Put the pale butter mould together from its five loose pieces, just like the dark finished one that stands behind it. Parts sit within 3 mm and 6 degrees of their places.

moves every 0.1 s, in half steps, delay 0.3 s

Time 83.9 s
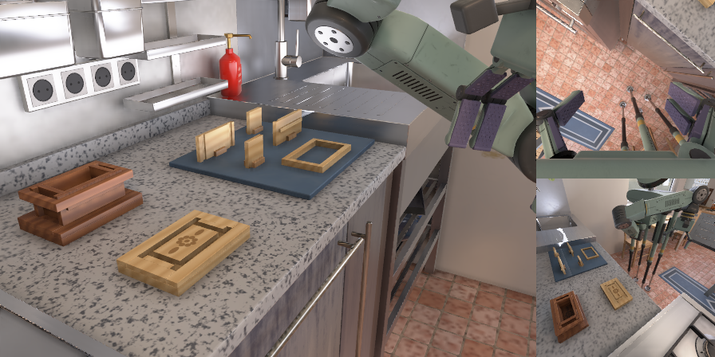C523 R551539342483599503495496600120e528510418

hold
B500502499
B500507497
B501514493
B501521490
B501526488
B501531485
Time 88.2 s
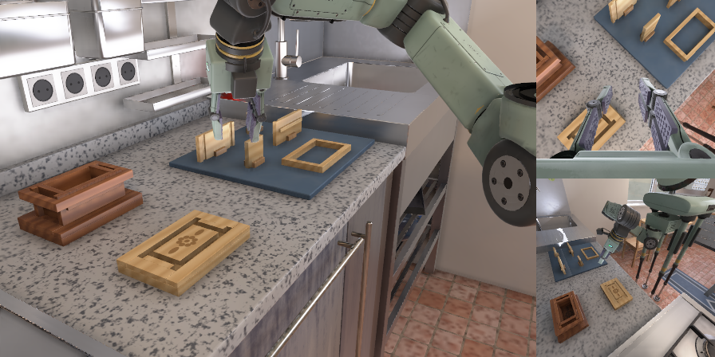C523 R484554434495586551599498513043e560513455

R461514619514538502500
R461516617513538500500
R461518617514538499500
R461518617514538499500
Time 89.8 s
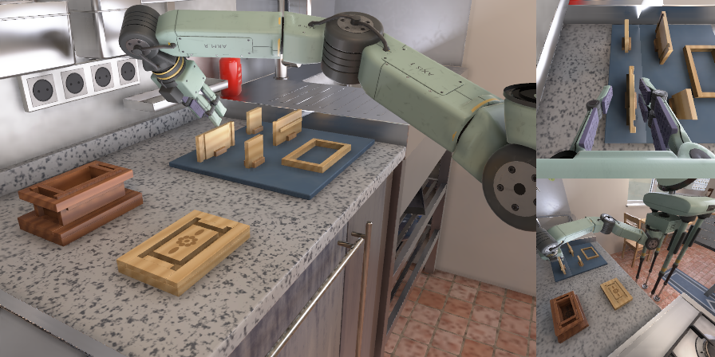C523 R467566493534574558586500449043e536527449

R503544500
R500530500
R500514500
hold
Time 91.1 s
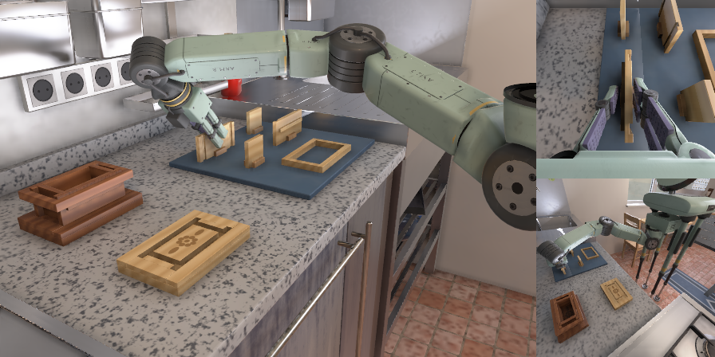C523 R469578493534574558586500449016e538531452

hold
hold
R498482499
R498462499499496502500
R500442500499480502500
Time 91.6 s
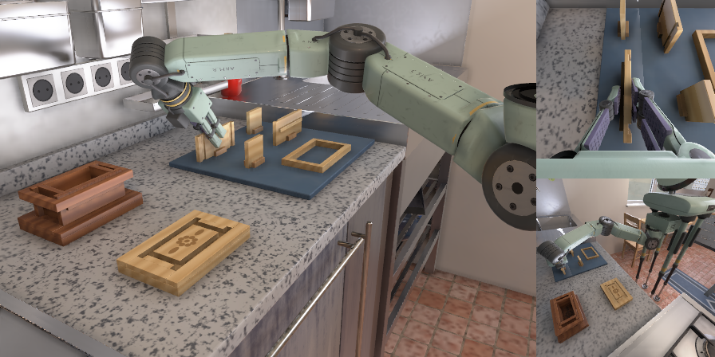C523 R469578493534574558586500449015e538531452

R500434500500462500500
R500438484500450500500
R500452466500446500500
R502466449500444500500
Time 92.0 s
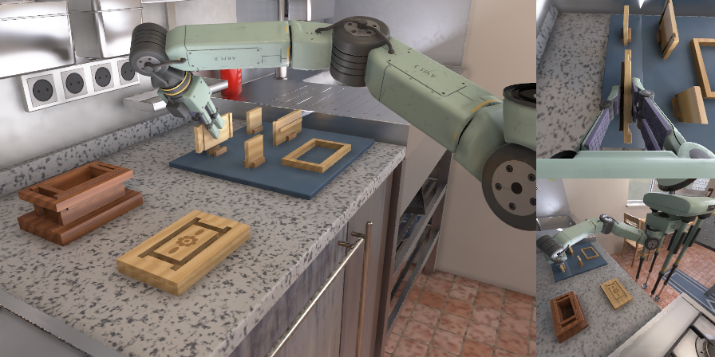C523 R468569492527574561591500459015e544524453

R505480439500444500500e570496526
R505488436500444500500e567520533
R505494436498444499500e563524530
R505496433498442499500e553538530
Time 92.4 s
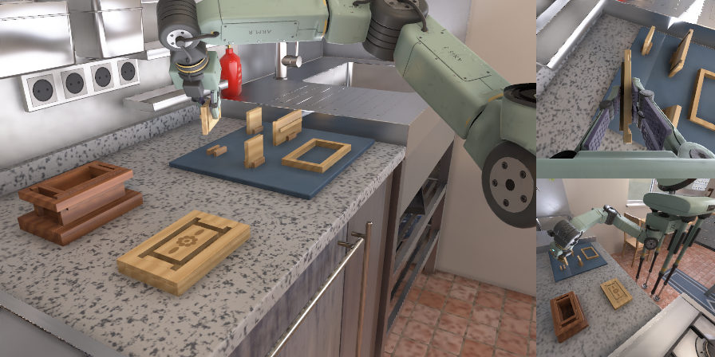C523 R469559484500574568600501499015e560518457

R503498432497442500500e552544528
R505500433499442502500e553534521
R505500433500444500500e551528517
R504500430498442499500
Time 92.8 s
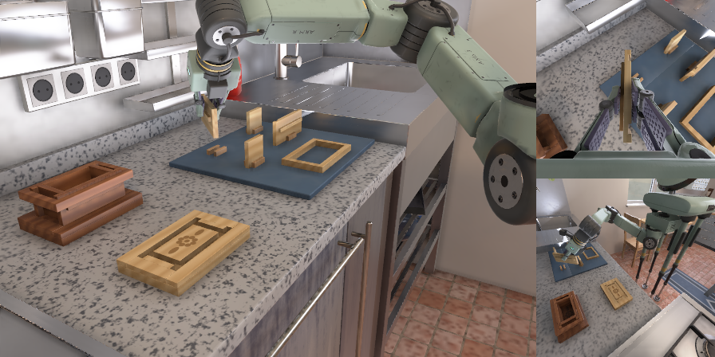C523 R470557467468574559588500547015e573525463

R505502433497444500500
R506502431497442500500
R506500431498442499500e535530509
R503500432500442500500e529528506
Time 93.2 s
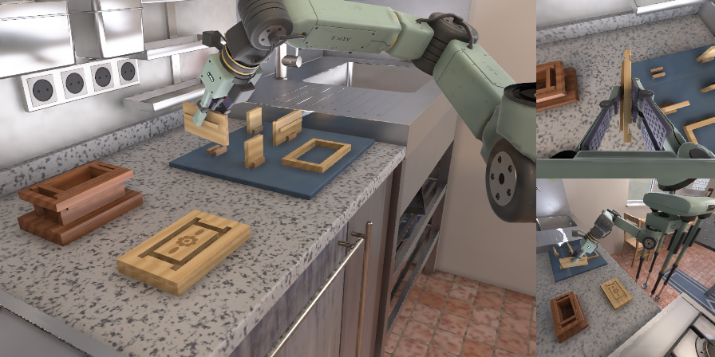C523 R471557454448574543564500577015e583531467

R504500430499442502500
R506500431497444500500
R506502431498442499500
R507502430498442499500
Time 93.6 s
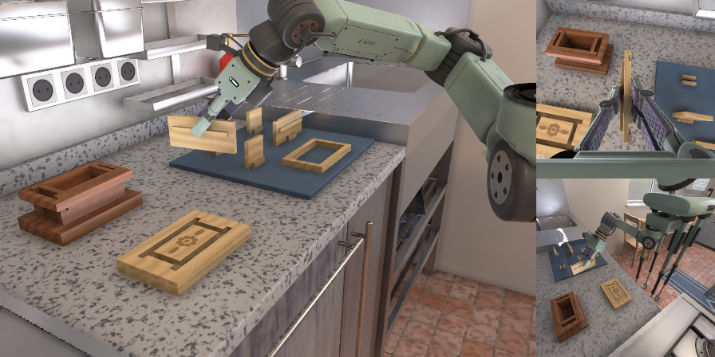C523 R472557438434574517525500597015e590539468

R507500430497442500500
R506502431497442500500
R507502430498442499500
R509504431498444499500
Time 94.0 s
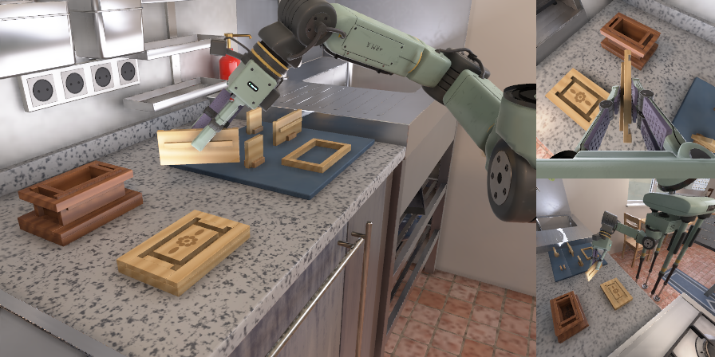C523 R474557423434574488482500598015e588548470

R509506431500442500500
R509510431500440500500
R509516434500444500500
R508540444500456500500
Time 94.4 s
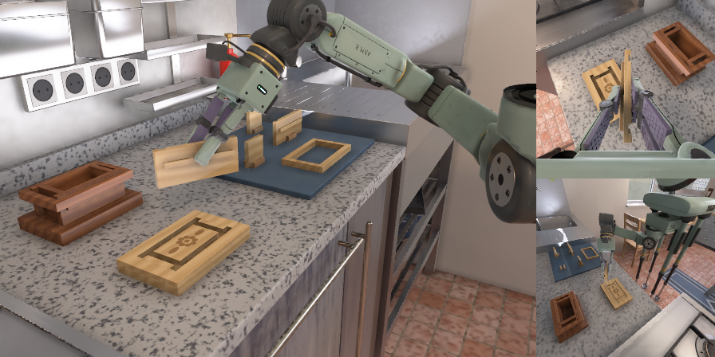C523 R476558407446574460441501581015e578556470

R507560458500470500500
R504558477500486500500
R502544494500496500500
R502524501
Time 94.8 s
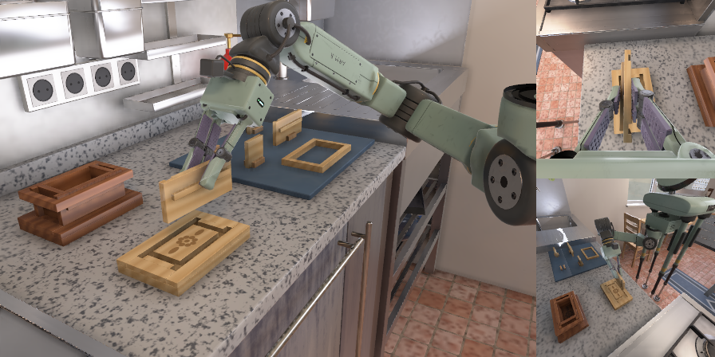C523 R478565394464574443416501554015e568564468

hold
R500500500
hold
hold
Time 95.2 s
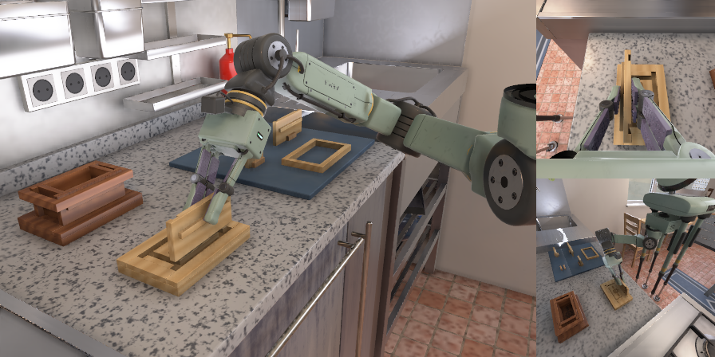C523 R478573392467573441413501550015e568568468

R500508500
R500514500
R500516500
R500514500
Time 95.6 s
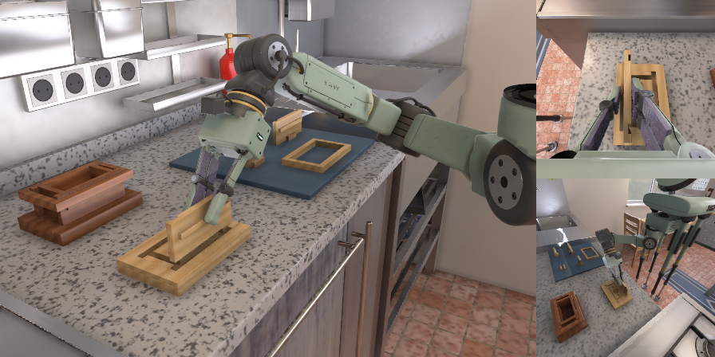C523 R478574392467574441414501550015e568569468

R499512502
R500512500
R500508500
hold
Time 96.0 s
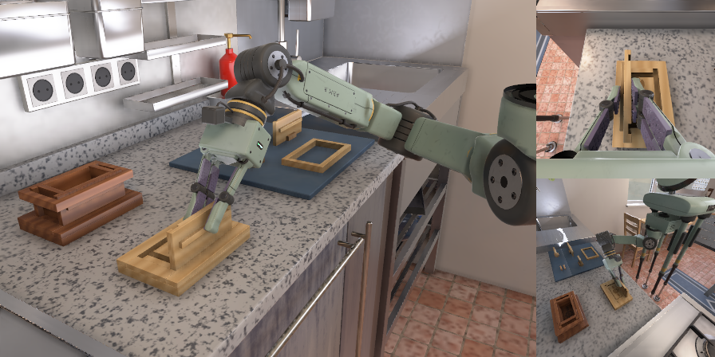C523 R478577392467574441414501550015e569571468

hold
hold
R500502500501500498514
hold
hold
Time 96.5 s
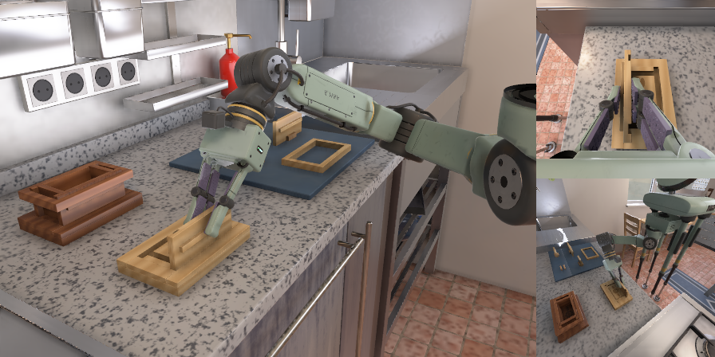C523 R478577392467574441414501550015e569571468

hold
hold
hold
hold
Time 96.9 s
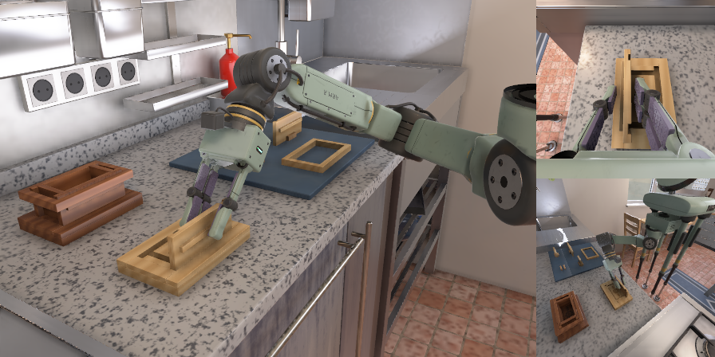C523 R478578392467574442414501550029e569571468

R500478500
R500456503499504502500
R503436515500514500500
R507426535500528500513
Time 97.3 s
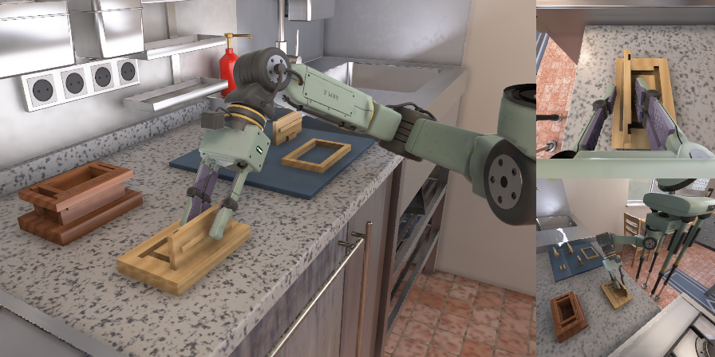C523 R478576392467574442414501550029e569570468

R513438556500544500500
R516462571500556500500e576468509
R516480580500560500500
R518488581500560500500
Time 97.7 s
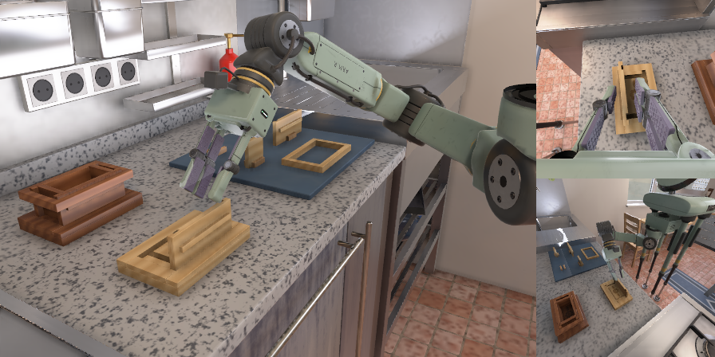C523 R479562399456574450426501567034e575560470

R519494582500558500500
R520498585500558500500
R520500585500560500500
R519502582500560500500
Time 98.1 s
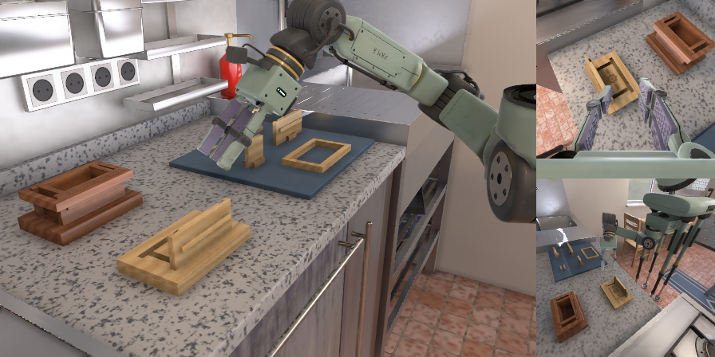C523 R483559417438574474463501593042e593554470

R521502583501560498500
R520502585501560498500
R522502585500560500500e523464488
R522502582500560500500
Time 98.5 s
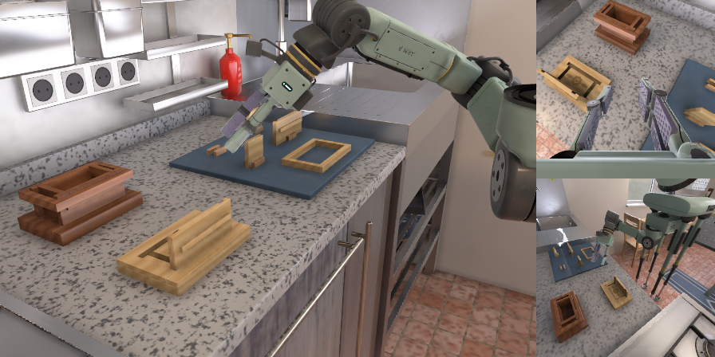C523 R488559438434574509514501599042e606546468

R522502585501562498500
R521502583501560498500
R522502582501560498500
R524502583501560498500
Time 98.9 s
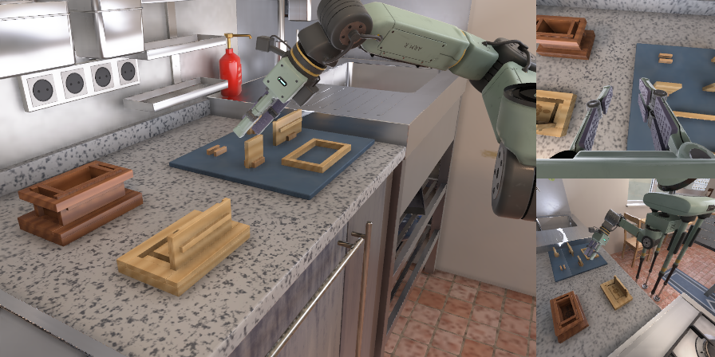C523 R493559457444574537557501582042e610537465

R522502582500560500500
R522502582500560500500
R525502582501562498500
R524500580501560498500
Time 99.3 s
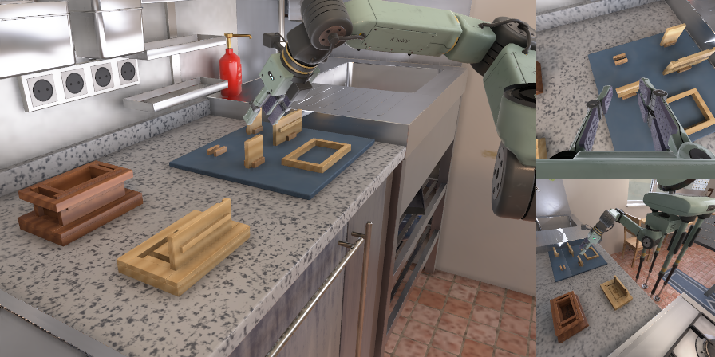C523 R499560475466575558587501549042e606529464

R522502579500558500500
R524504580500560500500
R523504578500560497500
R522506576500558497500
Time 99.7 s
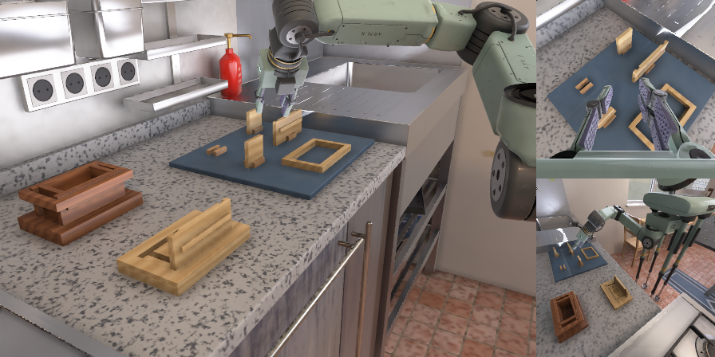C523 R503560491492575566599501511042e597523463

R522510573500556500500
R520514567500550500500
R514520551500538500500
R507524532500520500500
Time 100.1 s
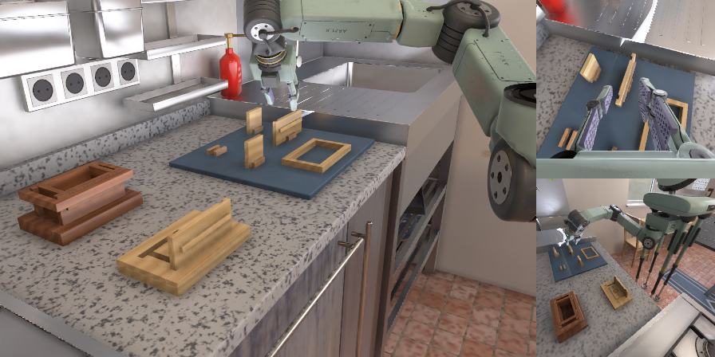C523 R509561508522575562594500467042e585523464

R504516514
R502504504
R500500500501500498500
hold
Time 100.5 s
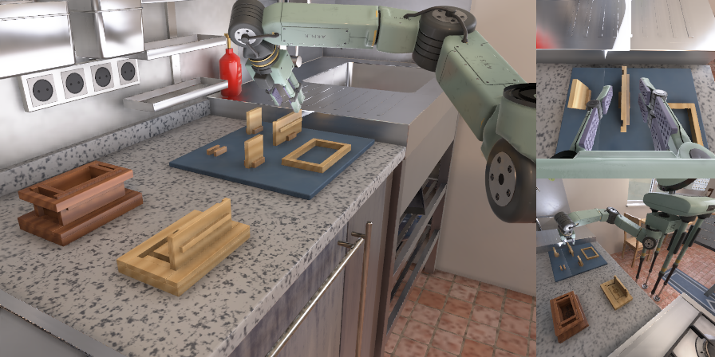C523 R511565517534575557586500449042e579526465

hold
R500514500
R500532500
R500546500
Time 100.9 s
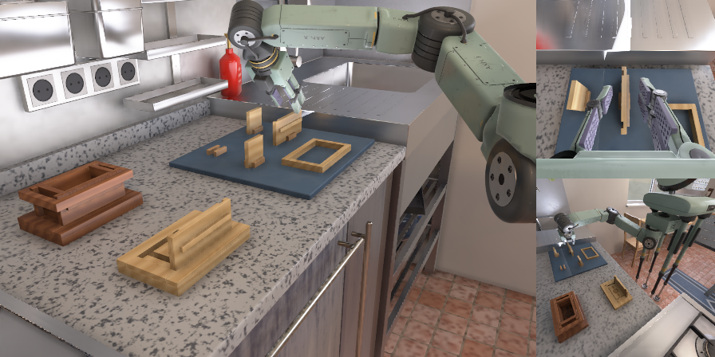C523 R511566517534575557586500449042e579526464

R500550500
R500542500
R500528500
R500514500
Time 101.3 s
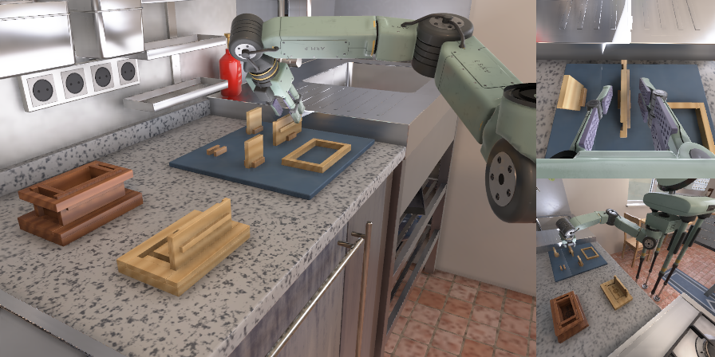C523 R511575517534575557586500449042e579530466

hold
hold
R500500500499500502460
R500500500499500502460
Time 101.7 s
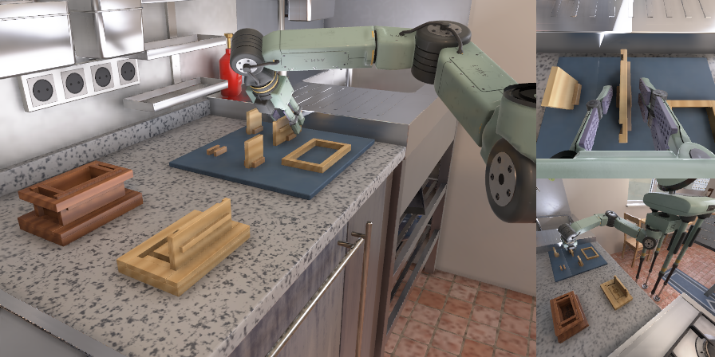C523 R511578517534575557586500449042e579531466

R500500500500500500460
R500500500500500500463
hold
hold
hold
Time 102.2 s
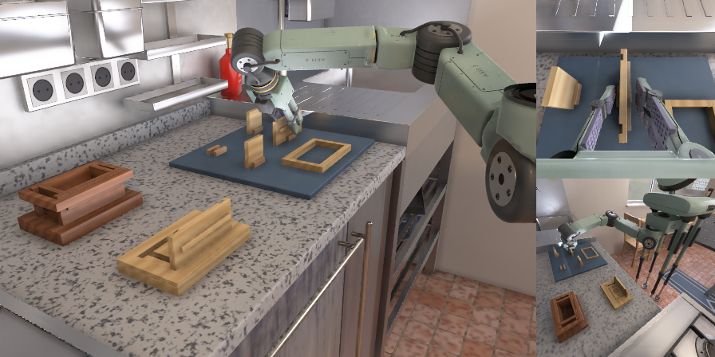C523 R511578517534575557586500449020e579531467

hold
hold
hold
hold
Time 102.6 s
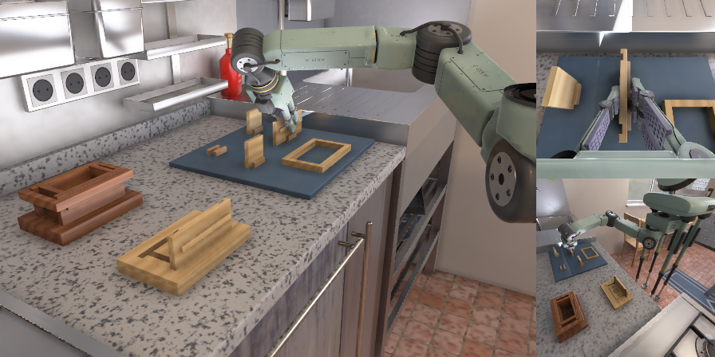C523 R511578517534575557586500449015e580531467

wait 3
R500480503
R500460503500496500500
R498440499502480501500
R497430495502464501500
R488432474500452500500
R477450449498446499500
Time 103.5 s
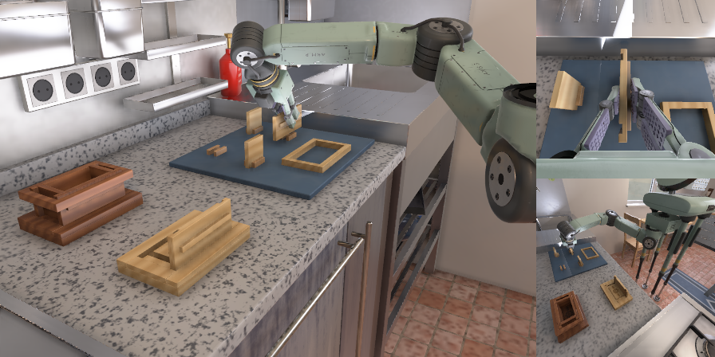C523 R511572517532575558588500452015e582527465

R469470434500444500500e552494494
R466482426500442500500
R465492423500442500500
R465496421498442499500
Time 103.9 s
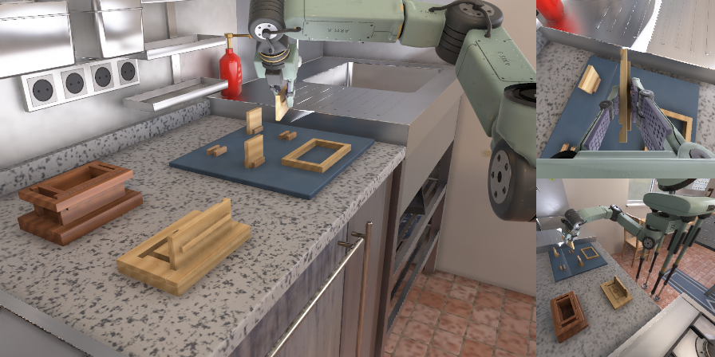C523 R507559507505575566600500492015e594522463

R467498422497442500500
R465500423499442502500
R464502419499442502500
R465502421498444499500
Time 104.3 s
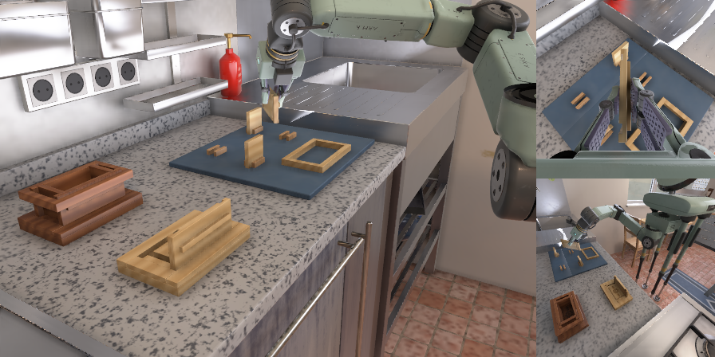C523 R500557492480575563595500531015e603524463

R465502421498442499500
R467500422499442502500
R467500422499442502500
R467502419498442499500
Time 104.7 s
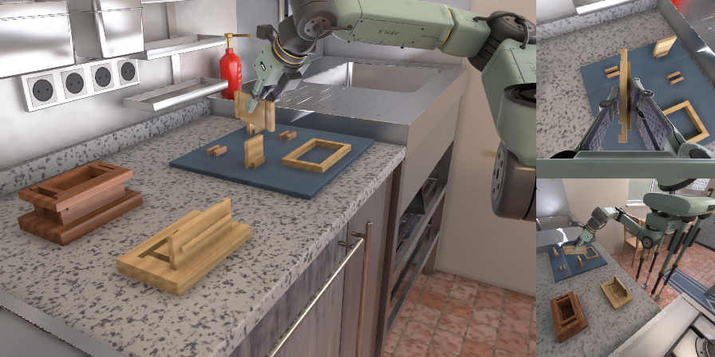C523 R492557475455575549573500569015e607530464

R467502419498442499500
R468500420499442502500
R468500417499440502500
R468500420498442499500
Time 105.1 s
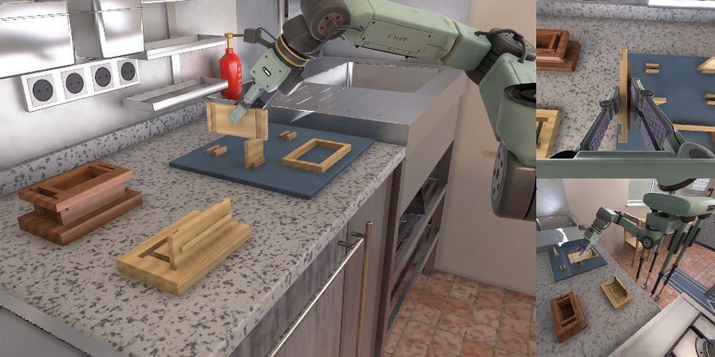C523 R484557455437575521532500595015e605538466

R468500420498444499500
R469500419500442500500
R471500420499442502500
R471502420499442502500
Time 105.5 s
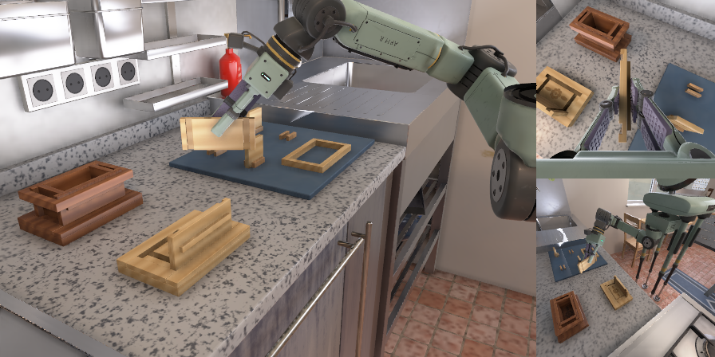C523 R478557439434575495493500600015e596545469

R471504423500444500500
R470504422500444500500
R471510420500442500500
R473520424500446500500
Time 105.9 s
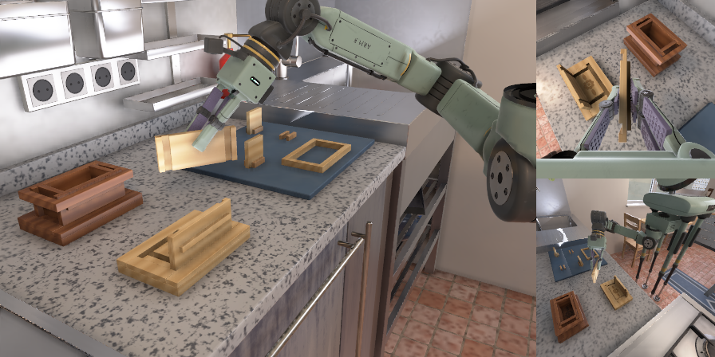C523 R471557421443575467451501587015e580552470

R478544439500456500500
R487564460500472503500
R494564482500486503500
R500546494
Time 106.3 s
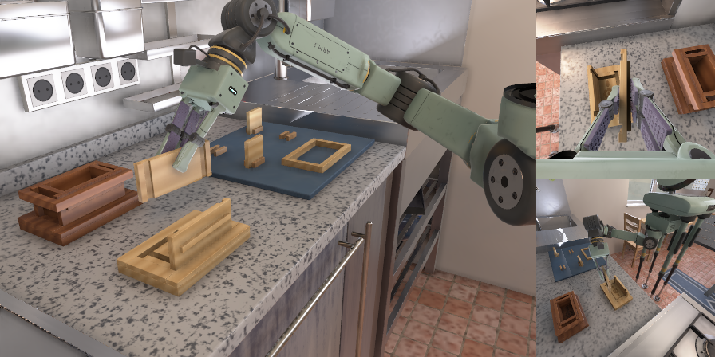C523 R465561404461575447420501559015e562557467

R500522500
hold
hold
hold
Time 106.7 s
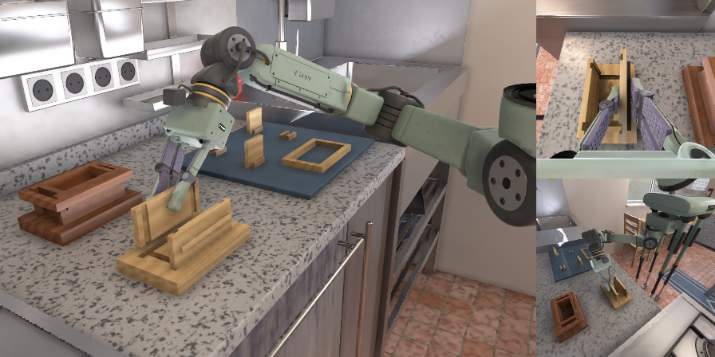C523 R464573401466575443414500551015e561564467

R500506500500500497500
R500512500
R500512500
R502510501
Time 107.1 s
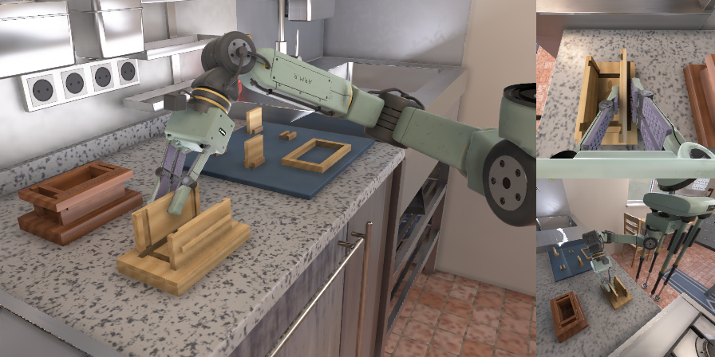C523 R464574401466575443414500551015e561564467

R502510501
R500512500
R500512500
hold
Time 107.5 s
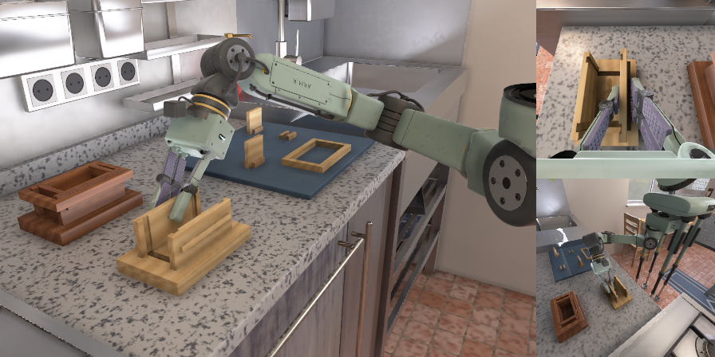C523 R464576401466575443414501551015e562565467

hold
hold
R500500500501500498514
hold
hold
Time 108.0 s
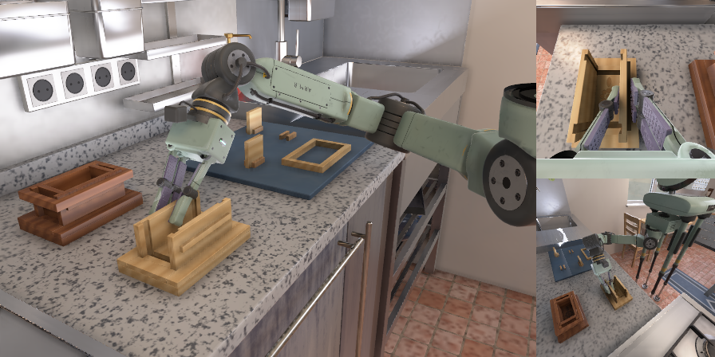C523 R464578401466575443414501551015e562566467

hold
hold
hold
hold
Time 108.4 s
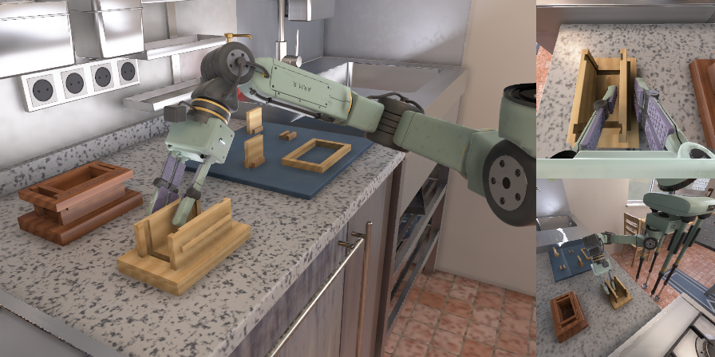C523 R464578401467575443414501551029e562566467

hold
R500480500
R500456503500502500500
R503436518500514500500
R506424536500528500513
R509436557499544502500
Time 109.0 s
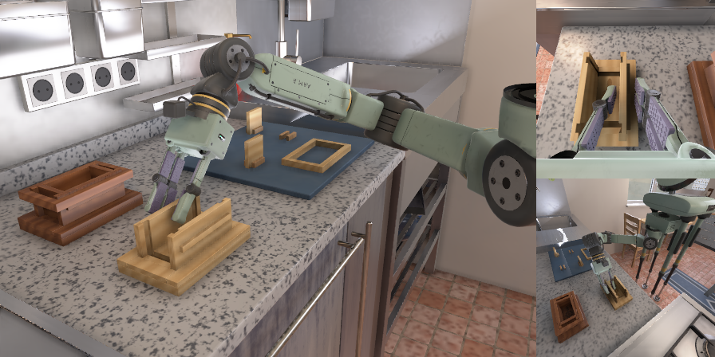C523 R464573401467575443415501552029e561563467

R513460574499554502500e568470513
R514478585500560500500e575474511
R514486588500560500500
R514492588499560502500
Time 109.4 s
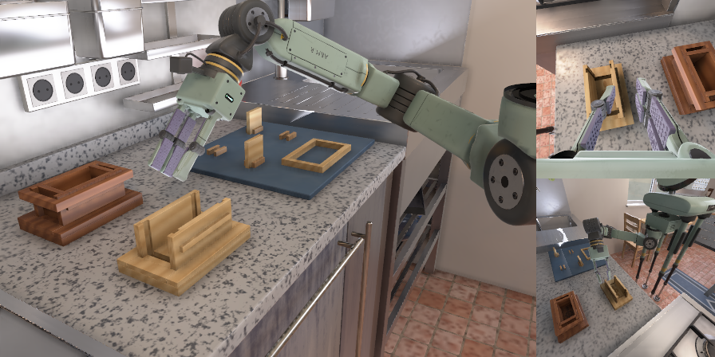C523 R466560413451575456434501575040e571554469

R516496590500560500500
R516500590500558500500
R516500590502560501500
R517500588502560501500
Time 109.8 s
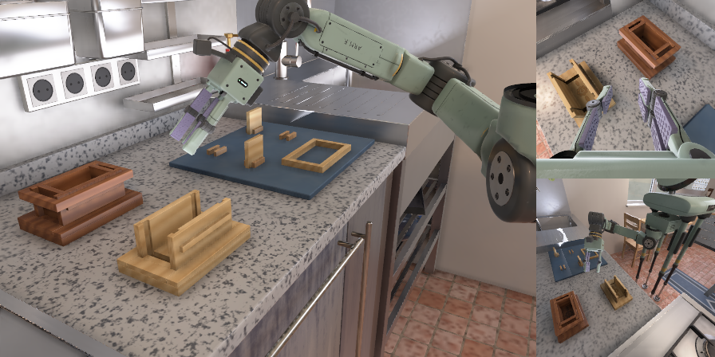C523 R469558432436575482475501597042e587547470

R517500588500560500500
R517500591500560500500
R517500588500560500500e505464491
R519500589502562501500e494468492
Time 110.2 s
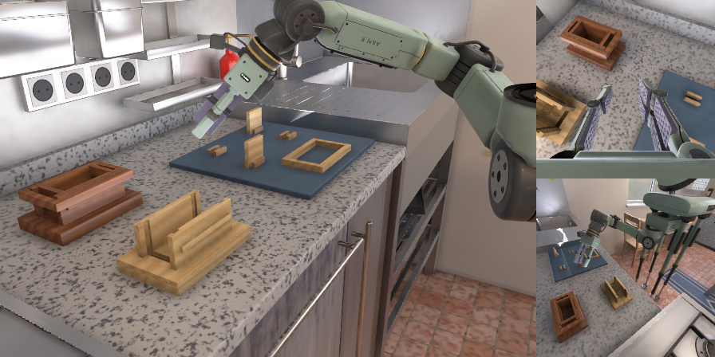C523 R473558452434574513520501598042e596539468

R518500586503560500500e487464491
R519500589501560498500
R518498586500560500500
R520498588500562500500
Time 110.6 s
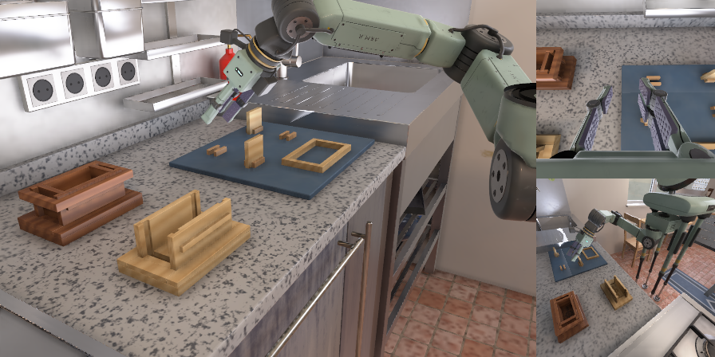C523 R477558472447574541561501579042e596532466

R518500586503560500500
R518500586503560500500
R520500585501560498500
R518500586501560498500
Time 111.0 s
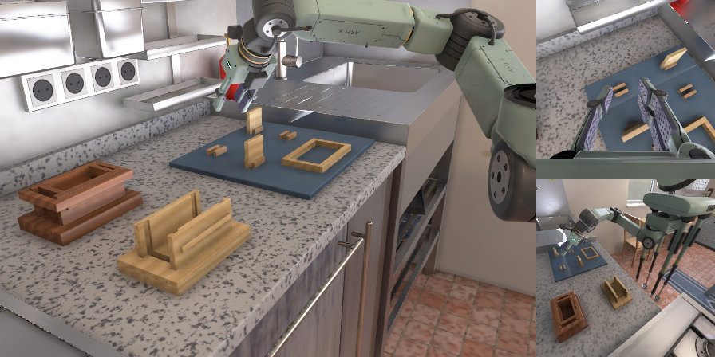C523 R481558491470574560590501544042e588525465

R518502584500558500500
R520502585500560500500
R519502582501560498500
R516504580501558498500
